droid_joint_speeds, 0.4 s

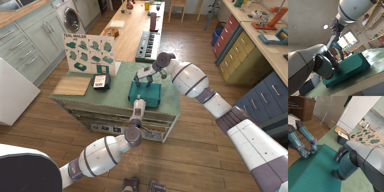R joints 59 20 -54 86 74 -70 -44, 658 89 887, 0 6 -100, 1 100 6, 37, tips 21 29 153, 30 87 154, 5 87 154. L joints 9 30 -47 120 -68 -58 84, 531 81 864, 77 7 -64, -64 -5 -77, 0, tips 16 -58 147, 31 -55 152, 4 -68 155. Torso joints 538. Base. Head 8 55. Camera 131 9 1505, 57 8 -82, 14 -99 0

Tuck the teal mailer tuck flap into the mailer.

[0.00, 0.02, 0.00, 0.07, -0.01, -0.01, 0.04, 0.67, 0.000, 0.000, 0.000, 0.000, 0.000, 0.000, 0.000, 0.000, 0.000, -0.16, 0.06, -0.07, 0.26, -0.27, -0.12, -0.01, 1.00, 0.001, -0.004, -0.002, 0.002, 0.002, -0.001, 0.002, 0.002, -0.003, 0.000, 0.001, 0.000, -0.001, 0.00, 0.00]
